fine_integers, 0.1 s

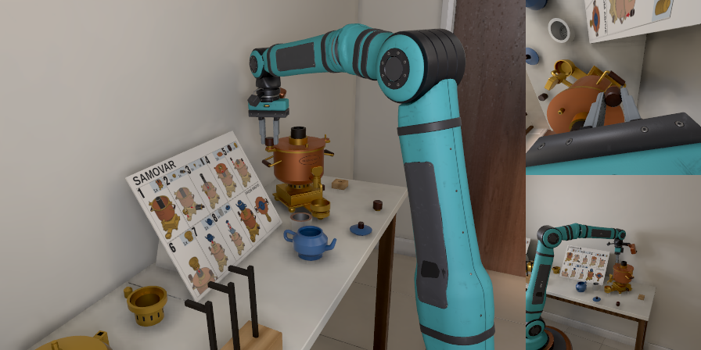R 720 -248 221, 0 0 -100, 91 42 0, 27. Camera -110 721 564, 63 -70 -33, -76 -65 -4
71996,-24798,22107,16852,26455,8,2716

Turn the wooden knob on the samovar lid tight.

71985,-24701,22160,23773,20485,-16,2327
